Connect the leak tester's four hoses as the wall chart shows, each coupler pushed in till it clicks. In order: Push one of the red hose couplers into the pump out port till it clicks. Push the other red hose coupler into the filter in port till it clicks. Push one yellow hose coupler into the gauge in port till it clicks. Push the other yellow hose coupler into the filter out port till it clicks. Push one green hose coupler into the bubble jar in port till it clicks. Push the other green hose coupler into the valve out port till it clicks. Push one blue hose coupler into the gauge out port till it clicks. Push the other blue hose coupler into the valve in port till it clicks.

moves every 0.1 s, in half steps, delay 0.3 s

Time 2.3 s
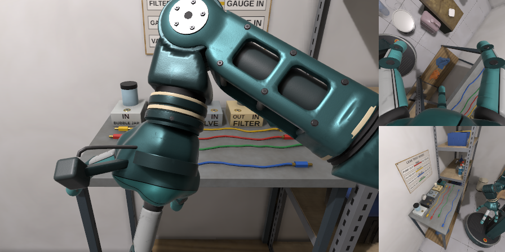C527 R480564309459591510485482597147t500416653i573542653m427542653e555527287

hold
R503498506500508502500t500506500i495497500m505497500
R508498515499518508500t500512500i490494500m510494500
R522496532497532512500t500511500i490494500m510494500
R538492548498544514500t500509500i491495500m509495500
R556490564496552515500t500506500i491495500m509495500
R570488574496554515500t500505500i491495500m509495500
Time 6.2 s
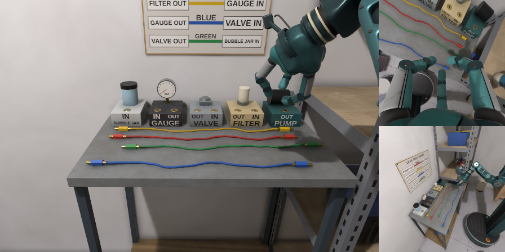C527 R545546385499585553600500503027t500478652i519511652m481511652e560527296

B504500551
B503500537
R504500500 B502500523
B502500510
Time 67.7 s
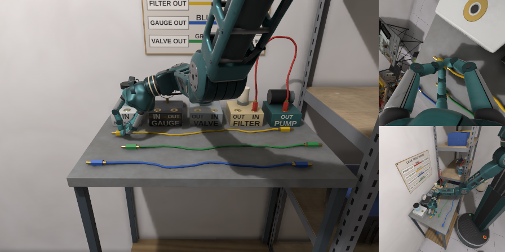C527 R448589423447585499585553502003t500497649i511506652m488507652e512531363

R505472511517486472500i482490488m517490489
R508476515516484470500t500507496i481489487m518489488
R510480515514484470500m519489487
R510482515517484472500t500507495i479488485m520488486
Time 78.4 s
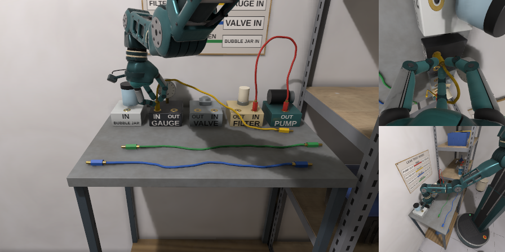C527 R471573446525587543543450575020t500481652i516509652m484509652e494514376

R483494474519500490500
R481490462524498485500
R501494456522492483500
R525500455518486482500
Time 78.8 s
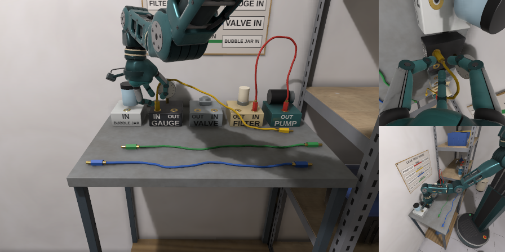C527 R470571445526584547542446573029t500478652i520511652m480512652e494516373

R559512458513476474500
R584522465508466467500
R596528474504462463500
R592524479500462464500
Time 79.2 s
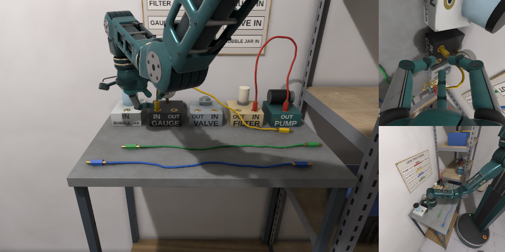C527 R470570437532573561531432566028t500478652i520511652m481511652e495527360

R586522481494462465500
R581518486489462463500
R577516490488462465500
R576514493486462465500
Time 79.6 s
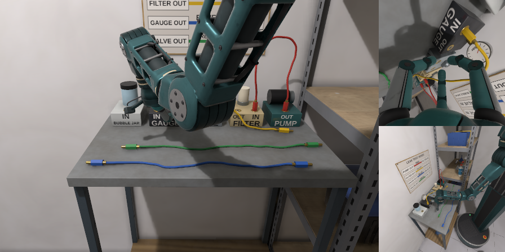C527 R489574431531563571495426567028t500478652i520511652m481511652e505538347

R574512495484462466500
R570510495482462468500
R566508496480464468500
R564508496478464468500
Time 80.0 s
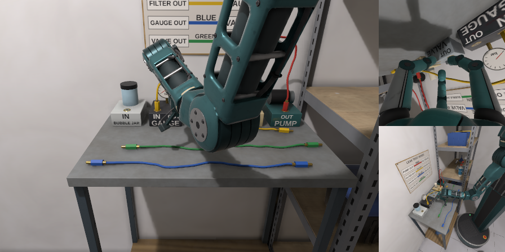C527 R506578429526562574459438566028t500478652i520511652m481511652e513543340

R562506498476464469500
R561506501476464469500
R557504501476464469500
R557502501476464469500
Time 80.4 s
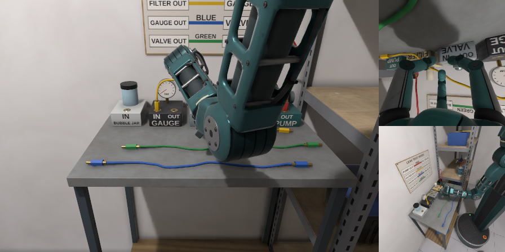C527 R520579428520568571429460558028t500478652i520511652m481511652e518544336

R555500501476464469500
R553500504476466469500
R549502504474466467500
R547500504474468467500t500503500i498499500m501499500
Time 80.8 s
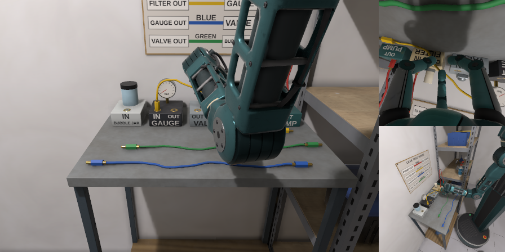C527 R533581428518576563410488541028t500478652i520511652m481511652e521545335

R545500507476468467500t500505500i496498500m503498500
R545500507476468467500
R543500507474468467500t500503500i496498500m503498500
R539498507476468465500i499499500m501499500
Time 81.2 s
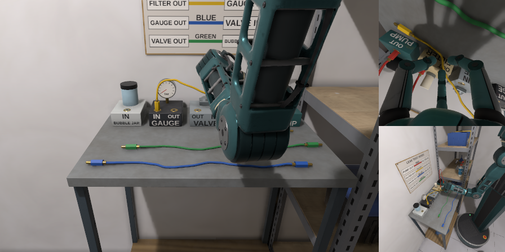C527 R544581428522582553403515517027t500478652i519511652m481511652e523545336

R535500508475470463500t500505498i495497498m505497498
R533502508475470463500t500501500i499500500m501500500
R531504510477470462500t500504499i495497498m505497498
R526508511479472464500t500498501i501500501m499500501
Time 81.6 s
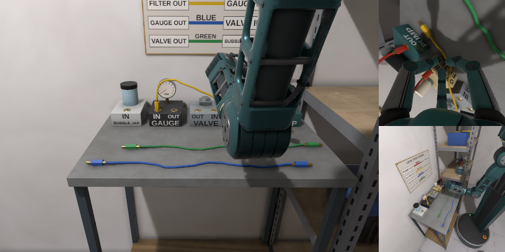C527 R553581429531585543409539488018t500483652i515509652m484509652e524544337

R517512510484478472500t500502499i498499499m502499499
R511518511490486481500t500498501i502501502m499501502
R505530511495494491500i502501501
R502540514t500498501m499501501
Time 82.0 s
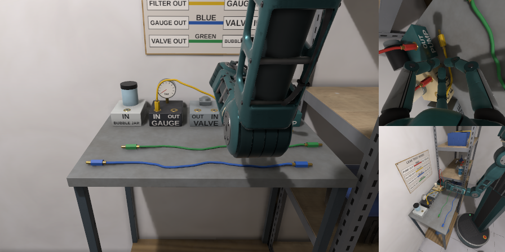C527 R560582431545581536428557462011t500486652i512507651m487507651e525544338

R499536510
R498524502
R499512490
R499504478
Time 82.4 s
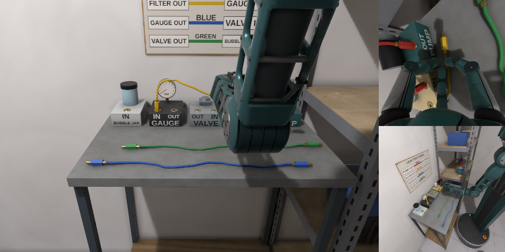C527 R562588434550579535436561454015t500484652i514508652m486508653e525544340

R501500472
R501500472
R501500472
R499498474
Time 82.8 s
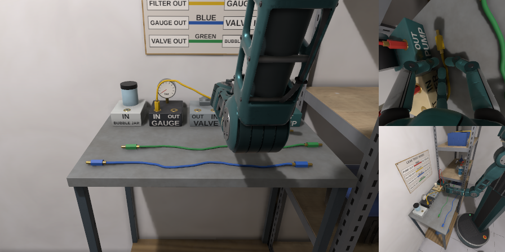C527 R562591432550579535436561454015t500484652i514508652m486508652e525544339

R500488484
R501472494t500497500i502501500m497502500
R502456498498510500500t500494500i505503500m495503500
R504446500498520502500
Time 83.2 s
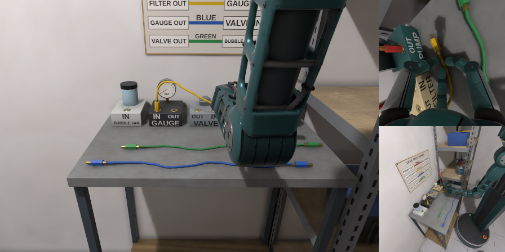C527 R562591426550579535435561454015t500484652i514508652m486508652e525545333

R506442503497532504500
R508444503495542505500
R506460503497546504500
R506480503498546502500
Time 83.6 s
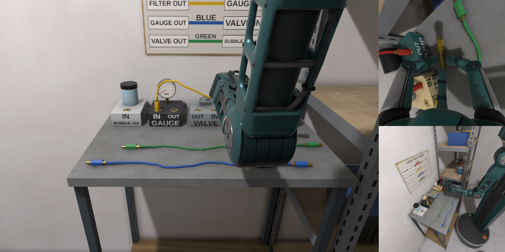C527 R562582425552580532432561459024t500479652i518510652m482510652e525545334

R507502505498546502500
R507520505500546502500
R509532505500536500500
R508534503500524500500
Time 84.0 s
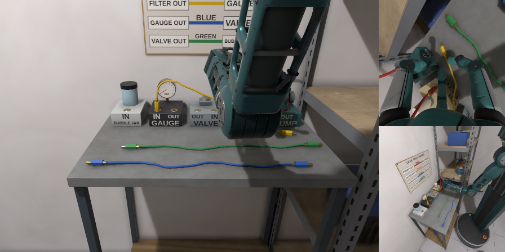C527 R564574425556582513421558481027t500478652i519511652m481511652e523540349

R506522501500512500500
hold
R500500500
hold
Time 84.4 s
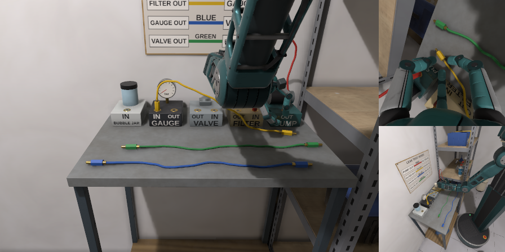C527 R565580426557582498418557502027t500478652i519511652m481511652e523533362

R502504502
R519516508500496504500
R534530516501494510500
R536536514499492512500
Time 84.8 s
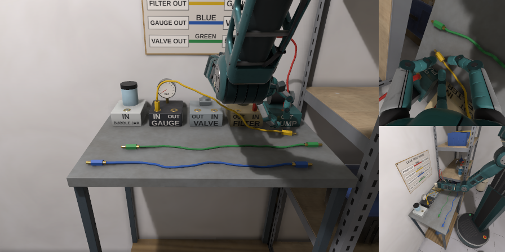C527 R566581426557582497418557504027t500478652i519511652m481511652e523532363

R529532510499492512500
R519526504
R510518503502498502500t500503500i498499500m502499500
R502512502t500505500i496497500m504498500
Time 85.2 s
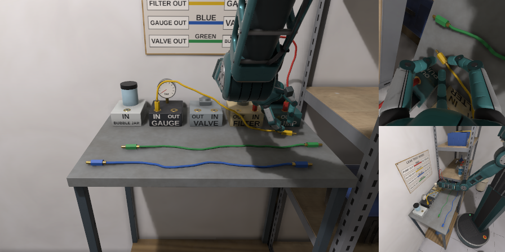C527 R571586428553585499415553501027t500478652i519511652m481511652e526532365

R500506502t500505500
R500504500t500505500i495497500m504498500
Rt500505500i495497500m504498500
R500502498t500505500i499500500m502499500
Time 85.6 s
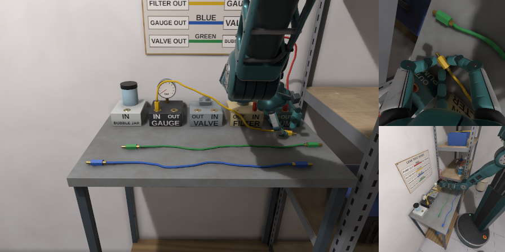C527 R574591429550587500413550499023t500481653i518510653m482510652e528531365

R500504500t500505500m499500500
Rt500505500
R500506500t500504498i493496497m507496497
R500504500t500505497i490494496m509495496
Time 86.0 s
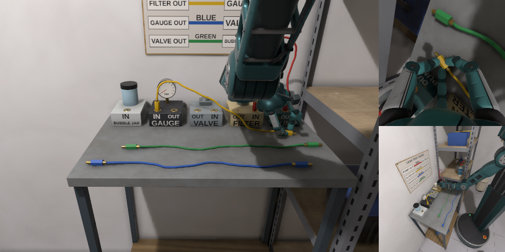C527 R574591429550586501414550499014t500487653i514508653m485509653e528531365

R498502500i491495496
R498498500
R500496500
R500494498
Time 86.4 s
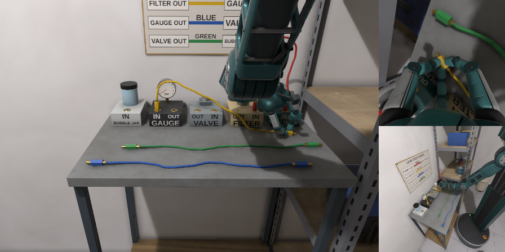C527 R574591429551586501414551499011t500489652i513508652m487508652e528531366

R500492500t500501499i493496497m506496497
R500490500t500502499i492495496m507496496
Rt500502498i491495495m509495495
Rt500503498i490494494m510494494
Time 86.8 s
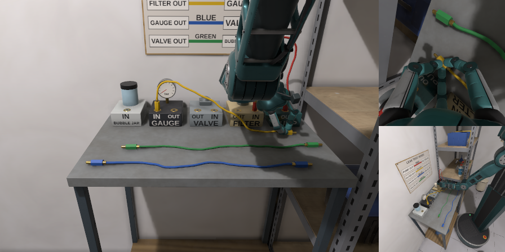C527 R574590429550586500414550499006t500493650i511507652m488507651e528531365

Ri489494493m511494494
Rt500503499i488493493m512493493
Rt500503499i487492492m513493493
Ri486492492m514492492
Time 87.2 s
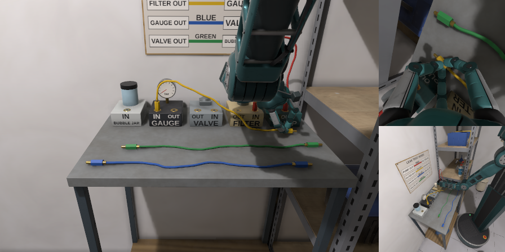C527 R574589429550587501413550499004t500496648i511506652m488507651e528532364

Rt500503498i485491491m515491491
Rt500504497i484491489m516491490
R500498500i483490489m517490489
R496486500503502506500t500505497i482490488
R492472499508506513500i481489487m519489488
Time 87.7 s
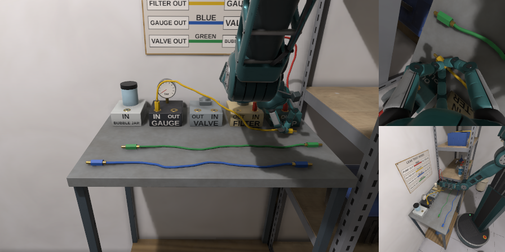C527 R574589429550586501414550499003t500497648i511506652m488507652e528532364

R485466496513510521500t500505497i480488486m520489487
R479468494515514526500t500506497m521488486
R473472497516516528500t500506496i478487484m522488485
R470476500516516530500
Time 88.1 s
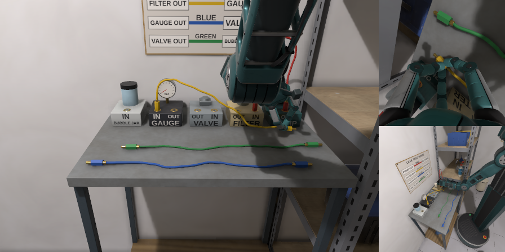C527 R573586429546589502411546502001t500499647i511506652m488507652e528533363

R468478500516514530500t500506496
R468480500516514530500
R468482502516514532500
R468484504516514532500
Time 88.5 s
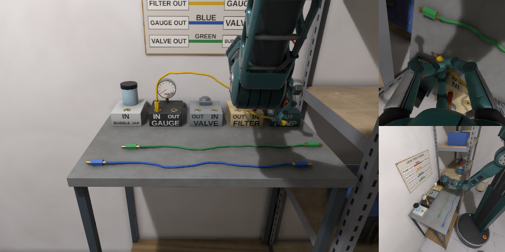C527 R567580428528596509405526516001t500500646i511506652m488507652e529534361

R470484506516514532500
R470484506516514532500
R471484508516514532500
R471486510516512532500
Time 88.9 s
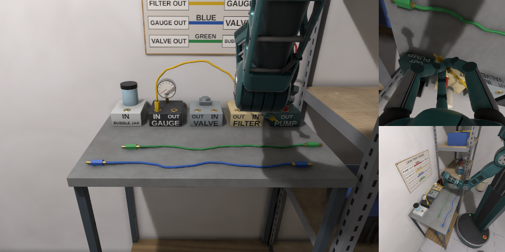C527 R559577429507598519404502528001t500500646i511506652m488507651e531535359

R473486513516512532500
R473486513516512532500
R476486517516512532500
R478486517514512533500
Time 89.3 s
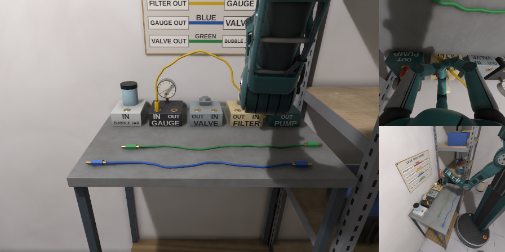C527 R553573431487594531410476536001t500500646i511506652m488507651e533535358

R480486521514512533500
R483488522514512533500
R485490524514512533500
R489492524514512535500m522487485
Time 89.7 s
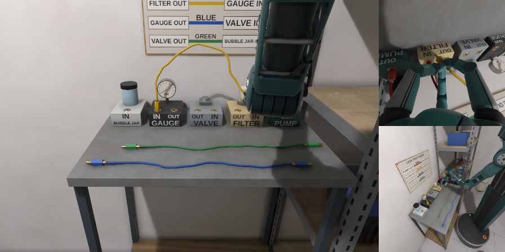C527 R547570435469585543422451539001t500501646i511506651m488507651e536536357

R491498525514512535500
R493504525514510533500
R496514519511508525500i478487484
R499520512506506517500
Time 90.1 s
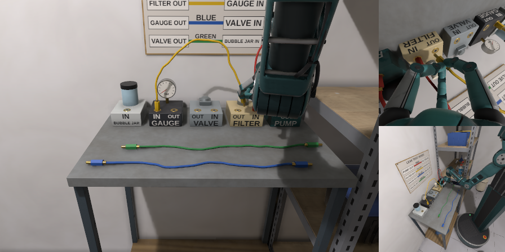C527 R543568440455570555440430540001t500500646i511506651m488507652e539536356

R500516504503504510500
hold
hold
hold
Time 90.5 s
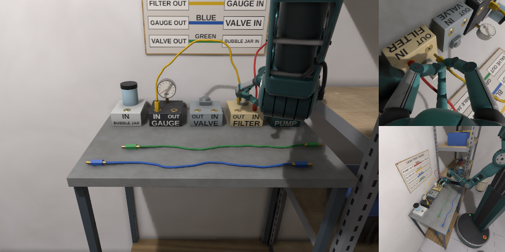C527 R542569445447556563457418537001t500500646i511506652m489507652e541536355

hold
hold
hold
hold
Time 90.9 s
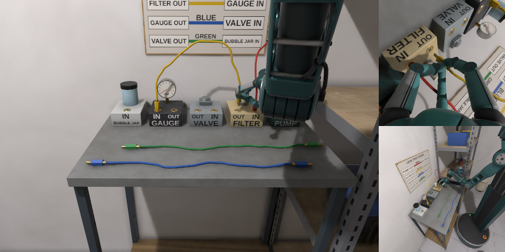C527 R542570445446555564458417536001t500500646i511506652m489507652e542536354

hold
R500502500
R502510498502500502500
R503518494504498503500
R501520494504498503500
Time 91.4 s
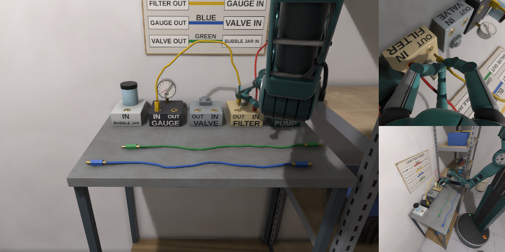C527 R542570445446555564458417536001t500501646i511506652m489507652e541536354

R500516500
R500510504
R499506506i477487484
R499506506
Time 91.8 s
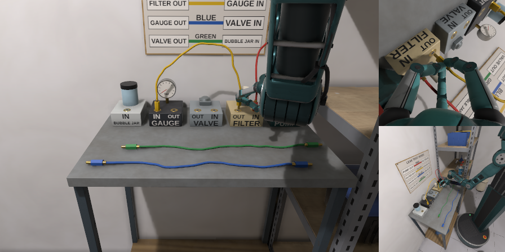C527 R542573444445552565459415534001t500501646i511506652m489507652e541537352

R499506506
R499504506
R499504506
Rt500505497
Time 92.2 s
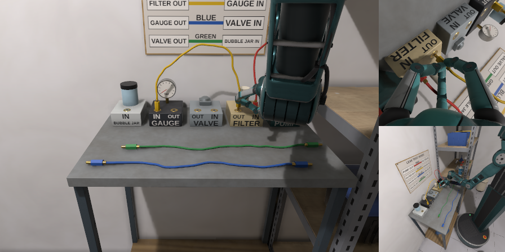C527 R542575445445552565459415534001t500501646i511506652m488507652e541537353

R500506502
R500508500
hold
R500506500
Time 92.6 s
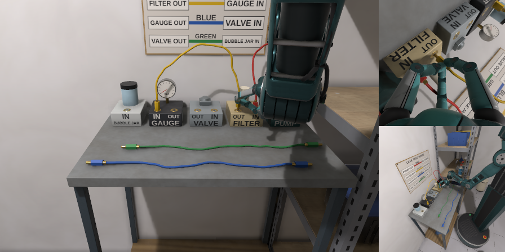C527 R542575446445552565459415533001t500501645i511506652m489507652e542537353

R500506500
hold
hold
R500512500t500503499i479488486m520488487
R500518500t500502500i481489488m518490489
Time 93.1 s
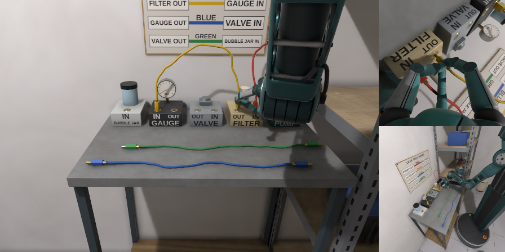C527 R542575445445552565459415533001t500501645i511506652m489507652e541537353

R500522500t500500501i483490489m517490489
R500522500i483490490m516491490
R498514500t500495502i488493493m512493493
R498508500t500487505i497498498m503498498
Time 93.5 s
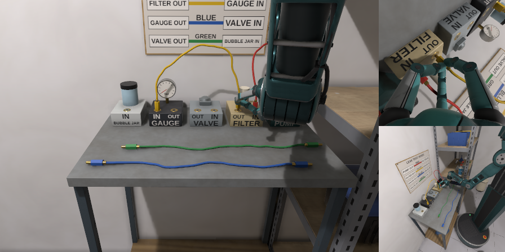C527 R542576445445552566459415533001t500501645i511506652m488507652e541537353

R498504502t500483506i503502500m497502500
R500502502t500486505i504503500m496502501
R500500502i505503501m496502501
R498496502498500498500m496502501
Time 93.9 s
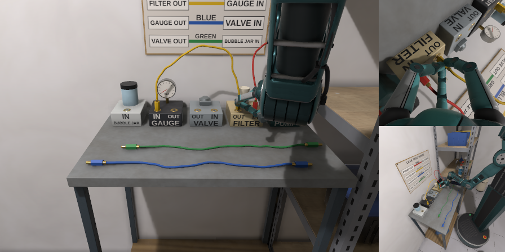C527 R542577445445552566459415533003t500497648i511507652m488507652e541537353

R499490504489502493500i501501500
R497482506480504488500
R495478509476504485500
R493478509474504485500
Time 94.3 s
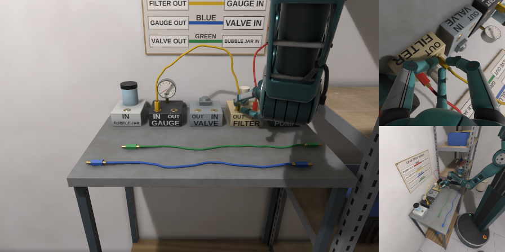C527 R542577445445553565459416534018t500483652i516509653m485508652e541537353

R493480509474504485500
R493484507474504485500
R493488507474502485500
R495488507476502485500
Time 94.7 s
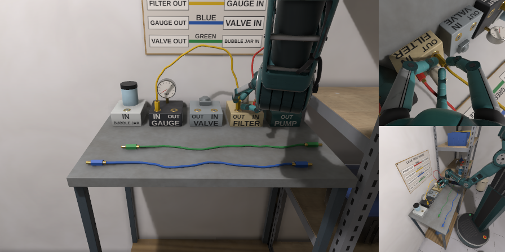C527 R541574446453567557453426548019t500483653i516509652m484509652e540533360

R497492504485502490500
hold
hold
Rt500503500i498499500m502499500
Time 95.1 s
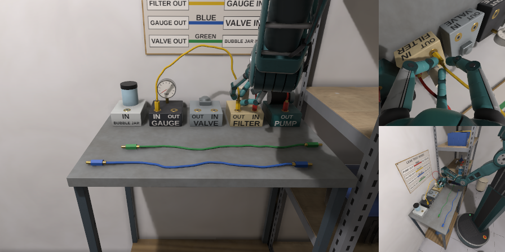C527 R540571447462581545447441561020t500483653i516509652m484510653e538527369

Rt500505500i496498500m505497500
Rt500505500
Rt500505500i496498500m505497500
Rt500500499i496498500m505497500
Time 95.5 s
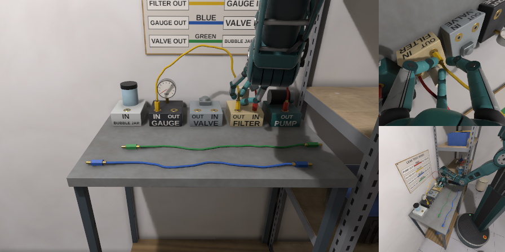C527 R540571447464583543446444563019t500483653i516509652m483510653e538526370

Rt500499499i496498500m505497499
Ri496498500m506497499
Ri495497500m506497499
Rm506496499
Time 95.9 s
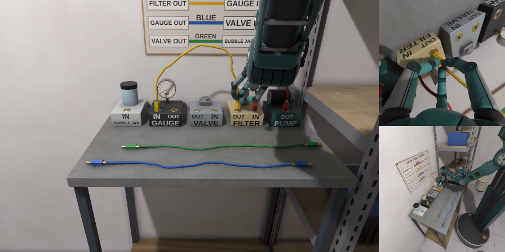C527 R540571447464583543446444563009t500487653i511507652m489507653e538526370

Ri494497499m507496498
Rt500503499i494496496m507496496
Rt500506498i490494494m511494493
hold
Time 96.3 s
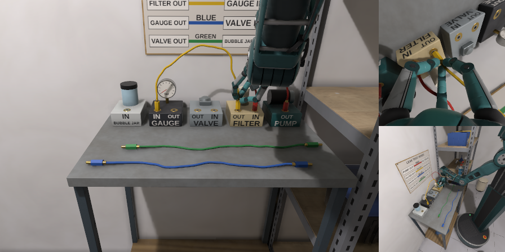C527 R540571447464583543446444563007t500486652i510506654m490506654e538526370

R500504500498500500500
hold
hold
hold
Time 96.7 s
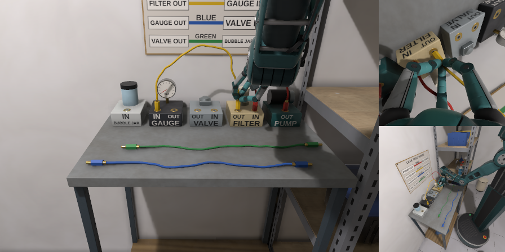C527 R540571447464583543446444563003t500491651i509505653m491505654e538526370

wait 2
R498506500
hold
R500510498
R500514498
R502518498
R501522496
R501526496
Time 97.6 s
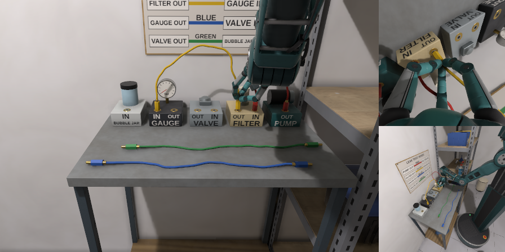C527 R540571447464583543446444563003t500491650i509505653m491505654e538526370

R500530498
R500532498
R498534496
R498530498
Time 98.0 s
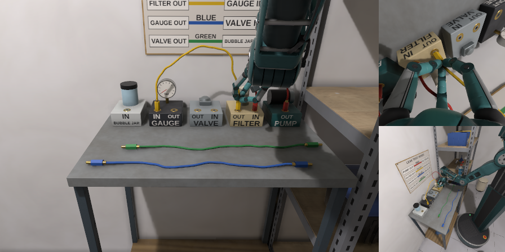C527 R541572447464582544446443562003t500491650i509505653m491505653e538526370

R498532500
R498534500
R498532500
hold
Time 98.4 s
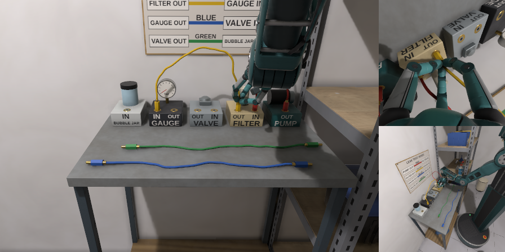C527 R541573447464582544446443562003t500492650i509505653m491505653e538527369

Rt500498501i487492493m513492493
Rt500499501i486492493m514492493
Rt500500501i485491492m515491492
Rt500501500i484491491m516491491
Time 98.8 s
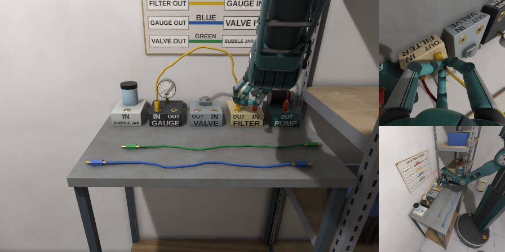C527 R541574446464582544446443562002t500495648i511506654m490506653e538527369

Rt500502500i482490490m517490490
R496520502t500501499i483490490
R496510502t500496501i491495494m509495494
R496498502t500487504i502501498m497502498
R496492502t500483504i508505499m491505499
R498486502t500486503i509505499m490506499
